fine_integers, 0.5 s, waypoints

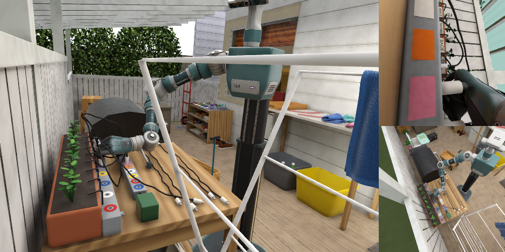R 615 -325 56, 60 -69 -40, 78 42 45, 0, tips 8 41 104, 18 60 107, 6 45 62, -10 43 56, -22 42 51. Base. Camera 1054 484 421, -76 -61 -25, -64 77 6
61520,-32550,5614,12565,15402,-2179,0,818,4118,10384,1831,6025,10729,630,4521,6231,-1012,4286,5571,-2178,4189,5110,0,0,0

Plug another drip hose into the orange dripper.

61800,-32600,6013,11492,16081,-3157,0,1572,3353,10624,1802,6185,10685,630,4304,7107,-1007,4104,6372,-2078,3989,5510,-8,-10,-15
